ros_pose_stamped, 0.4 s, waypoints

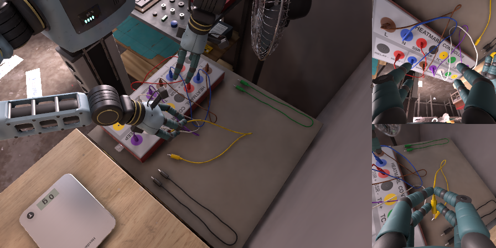R 490 -97 145, 39 56 -73, 90 -42 15, 0, tips 19 -7 130, 19 7 131, -19 12 131, -19 -12 132. L 391 51 185, -19 -27 -94, 55 -83 13, 84, tips 19 50 131, 19 -50 131, -19 -50 131, -19 50 131. Base. Camera 745 -328 751, -34 35 -87, 77 64 -4
right_pose: {position: {x: 0.4903, y: -0.0974, z: 0.1450}, orientation: {x: -0.769, y: -0.522, z: -0.343, w: 0.134}}
right_gripper: {position: 0.0000}
right_thumb: {thumb_x: 0.0186, thumb_y: -0.0066, thumb_z: 0.1302}
right_index: {index_x: 0.0186, index_y: 0.0066, index_z: 0.1305}
right_middle: {middle_x: -0.0186, middle_y: 0.0120, middle_z: 0.1313}
right_ring: {ring_x: -0.0186, ring_y: -0.0122, ring_z: 0.1316}
left_pose: {position: {x: 0.3906, y: 0.0510, z: 0.1853}, orientation: {x: 0.947, y: 0.275, z: -0.131, w: 0.104}}
left_gripper: {position: 0.0839}
left_thumb: {thumb_x: 0.0187, thumb_y: 0.0502, thumb_z: 0.1313}
left_index: {index_x: 0.0186, index_y: -0.0499, index_z: 0.1313}
left_middle: {middle_x: -0.0186, middle_y: -0.0505, middle_z: 0.1307}
left_ring: {ring_x: -0.0186, ring_y: 0.0500, ring_z: 0.1313}
base: {forward: 0.0000, left: 0.0000, turn_left: 0.000}

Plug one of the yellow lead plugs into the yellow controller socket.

right_pose: {position: {x: 0.4900, y: -0.0976, z: 0.1450}, orientation: {x: -0.769, y: -0.522, z: -0.343, w: 0.134}}
right_thumb: {thumb_x: 0.0186, thumb_y: -0.0044, thumb_z: 0.1299}
right_index: {index_x: 0.0186, index_y: 0.0035, index_z: 0.1296}
right_middle: {middle_x: -0.0186, middle_y: 0.0061, middle_z: 0.1292}
right_ring: {ring_x: -0.0186, ring_y: -0.0056, ring_z: 0.1294}
left_pose: {position: {x: 0.4973, y: -0.0042, z: 0.1627}, orientation: {x: 0.802, y: 0.405, z: -0.336, w: 0.282}}
left_gripper: {position: 0.0842}
left_thumb: {thumb_x: 0.0187, thumb_y: 0.0509, thumb_z: 0.1311}
left_index: {index_x: 0.0186, index_y: -0.0502, index_z: 0.1313}
left_middle: {middle_x: -0.0186, middle_y: -0.0505, middle_z: 0.1305}
left_ring: {ring_x: -0.0186, ring_y: 0.0499, ring_z: 0.1311}
base: {forward: 0.0001, left: -0.0002, turn_left: 0.000}
